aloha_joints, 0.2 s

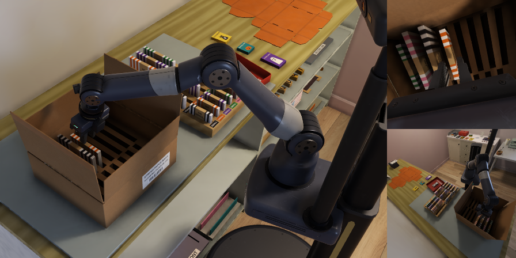R joints -24 54 46 -10 69 41, 666 230 141, 25 -7 -97, -25 -97 1, 25. Torso joints 582. Base. Camera 66 1012 1121, 23 -68 -70, -93 -37 6
[-0.419, 0.938, 0.804, -0.178, 1.201, 0.720, 0.23, 0.582, 0.000, 0.000, 0.000]

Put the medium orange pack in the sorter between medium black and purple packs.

[-0.419, 0.947, 0.816, -0.180, 1.181, 0.724, 0.23, 0.582, 0.000, 0.000, 0.000]
